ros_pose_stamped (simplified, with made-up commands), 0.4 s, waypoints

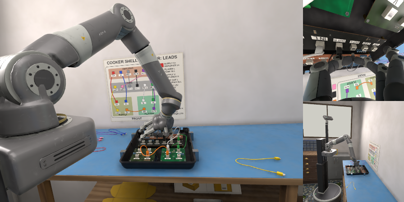R 655 19 56, 29 50 -82, -63 74 24, 4, tips 0 -16 158, 30 95 176, 0 11 161, -30 94 176. Base. Camera -128 -424 437, 85 50 -19, 49 -87 -8
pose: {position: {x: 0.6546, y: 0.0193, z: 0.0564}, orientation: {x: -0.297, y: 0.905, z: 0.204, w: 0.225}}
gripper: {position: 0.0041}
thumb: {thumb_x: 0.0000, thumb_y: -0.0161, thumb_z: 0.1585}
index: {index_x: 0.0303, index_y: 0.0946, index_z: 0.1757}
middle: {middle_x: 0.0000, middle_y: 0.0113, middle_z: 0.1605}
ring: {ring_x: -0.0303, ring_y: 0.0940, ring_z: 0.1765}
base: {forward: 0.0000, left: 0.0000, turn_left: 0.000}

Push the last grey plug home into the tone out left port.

pose: {position: {x: 0.6526, y: 0.0180, z: 0.0462}, orientation: {x: -0.314, y: 0.905, z: 0.196, w: 0.208}}
gripper: {position: 0.0000}
thumb: {thumb_x: 0.0000, thumb_y: -0.0044, thumb_z: 0.1513}
index: {index_x: 0.0303, index_y: 0.0949, index_z: 0.1755}
middle: {middle_x: 0.0000, middle_y: -0.0066, middle_z: 0.1496}
ring: {ring_x: -0.0303, ring_y: 0.0946, ring_z: 0.1764}
